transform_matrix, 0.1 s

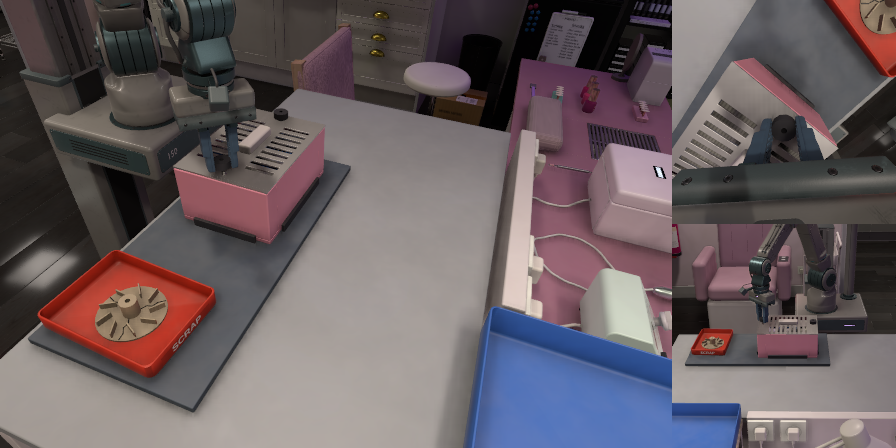R 443 -262 1011, -1 0 -100, -70 -71 0, 26. Base. Camera 803 -760 1399, -24 72 -65, 94 35 5
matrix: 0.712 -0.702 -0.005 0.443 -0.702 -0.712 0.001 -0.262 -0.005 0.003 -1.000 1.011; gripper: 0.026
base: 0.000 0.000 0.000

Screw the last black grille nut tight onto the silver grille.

matrix: 0.712 -0.702 -0.004 0.444 -0.702 -0.712 0.001 -0.262 -0.004 0.002 -1.000 1.008; gripper: 0.000
